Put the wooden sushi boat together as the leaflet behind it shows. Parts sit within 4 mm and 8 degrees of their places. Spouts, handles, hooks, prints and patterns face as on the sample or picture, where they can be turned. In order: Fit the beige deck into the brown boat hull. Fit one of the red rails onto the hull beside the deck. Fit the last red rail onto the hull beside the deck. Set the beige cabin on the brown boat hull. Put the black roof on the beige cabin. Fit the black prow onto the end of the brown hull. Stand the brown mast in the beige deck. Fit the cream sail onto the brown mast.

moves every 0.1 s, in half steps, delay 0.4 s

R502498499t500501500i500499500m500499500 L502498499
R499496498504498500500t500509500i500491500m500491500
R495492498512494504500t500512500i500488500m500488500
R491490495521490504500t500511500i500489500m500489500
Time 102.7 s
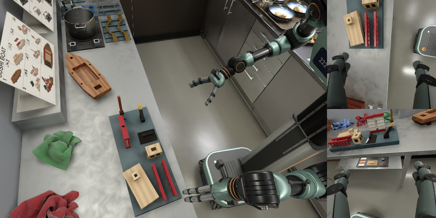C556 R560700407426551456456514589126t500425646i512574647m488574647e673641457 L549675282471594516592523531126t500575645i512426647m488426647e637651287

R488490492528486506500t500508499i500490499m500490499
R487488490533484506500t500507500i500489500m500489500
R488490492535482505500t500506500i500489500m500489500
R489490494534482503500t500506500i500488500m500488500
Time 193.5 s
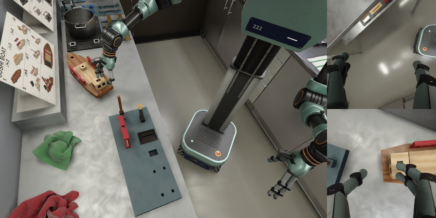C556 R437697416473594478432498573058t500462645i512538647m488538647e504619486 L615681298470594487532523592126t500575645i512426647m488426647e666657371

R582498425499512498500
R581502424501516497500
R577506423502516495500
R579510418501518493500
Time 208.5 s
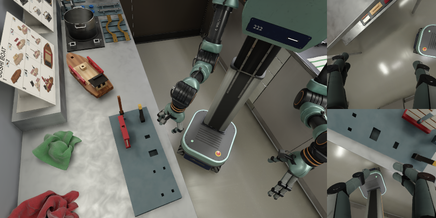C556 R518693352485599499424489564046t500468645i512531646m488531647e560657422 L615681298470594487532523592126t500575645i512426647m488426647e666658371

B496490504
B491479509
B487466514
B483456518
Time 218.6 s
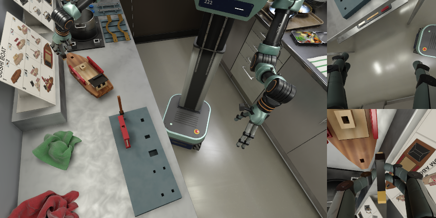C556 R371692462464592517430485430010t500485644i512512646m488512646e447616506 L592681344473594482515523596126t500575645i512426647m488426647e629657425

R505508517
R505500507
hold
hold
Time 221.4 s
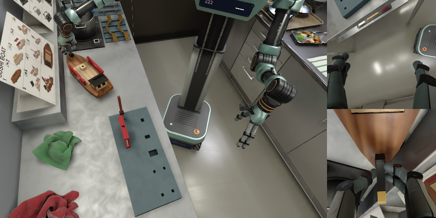C556 R370707479474594522431498428010t500485644i512512646m488512646e450623502 L593681344472594482515523596126t500575645i512426647m488426647e629657425

R505504502
R507498501
hold
hold
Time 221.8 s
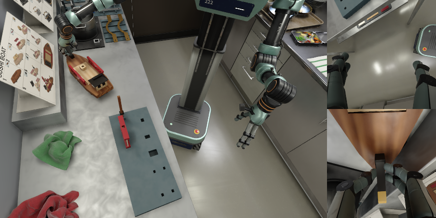C556 R370710479475594522431498428010t500485644i512512646m488512646e451625500 L593681344472594482515523596126t500575645i512426647m488426647e629657425

R505498502
hold
Rt500520491i500483492m500483492
Rt500507498i500494498m500494498
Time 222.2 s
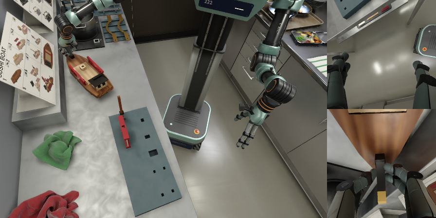C556 R370710479475594522431498428010t500484644i512512646m488512646e451625501 L592681344473594482515523596126t500575645i512426647m488426647e629657425

R503496503t500499500i500501500m500501500
Rt500498500i500502500m500502500
R503494503t500497500i500503500m500503500
R503486501t500496500i500504500m500504500
R503478501t500487500i500515500m500516500
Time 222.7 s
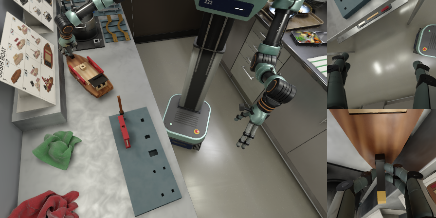C556 R370710479475594522431498428011t500484645i512513646m488512646e451625501 L593681344473594482515523596126t500575645i512426647m488426647e629657425

R503468501t500490500i500513500m500514500
R506464500m500511500
R516458487498500494500t500498501m500504500
R531456470495500489500
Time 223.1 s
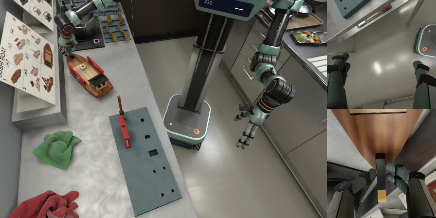C556 R370709479475594522431498428019t500480645i512517646m488516646e450624502 L592681344473594482515523596126t500575645i512426647m488426647e629657425

R550454449491498482500
R566458434486498477500
R576462428484498472500t500499500
R579468429483498470500
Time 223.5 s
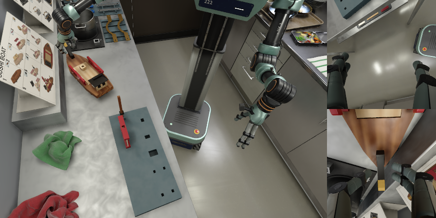C556 R372701477477595521431499428040t500471645i512528646m488528647e449619506 L593681344473594482515523596126t500575645i512426647m488426647e629657425

R579472429482496466500
R579476433482496466500
R577480436479498465500
R578484438477498466500
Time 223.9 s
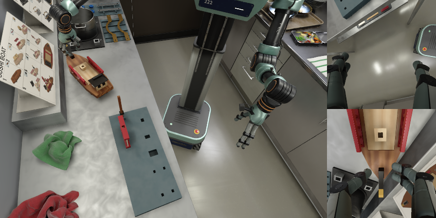C556 R386694463493599512432504427041t500471646i512529646m488528647e446612508 L593681344473594482515523596126t500575645i512426647m488426647e629657425

R575488441476498469500
R576488443476498469500
R579490444476500469500
R579494444475500469500
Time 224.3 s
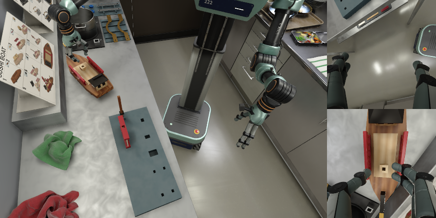C556 R401690449516599499435510424041t500470646i512529646m488528647e446613506 L592681344473594482515523596126t500575645i512426647m488426647e629657425

R579496446473500470500
R582498447473500470500
R585500448473502470500
R584504446473502470500
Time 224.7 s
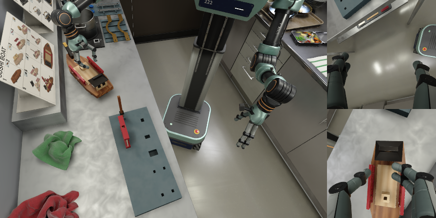C556 R417688436537591483438511422041t500470646i512529646m488528647e447617504 L593681344473594482515523596126t500575645i512426647m488426647e629657425

R588508445471504471500
R589508444472504473500
R596512444472504475500
R596514444473504476500
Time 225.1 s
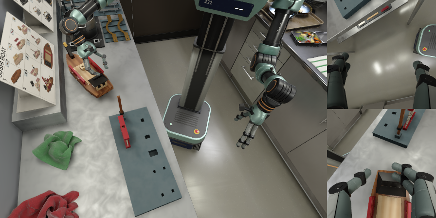C556 R434688424554577467440508421041t500470646i512529646m488528647e450622504 L593681344473594482515523596126t500575645i512426647m488426647e629657425

R597516445476504478500
R593518447479504480500
R581516454483502485500
R568516461487502488500
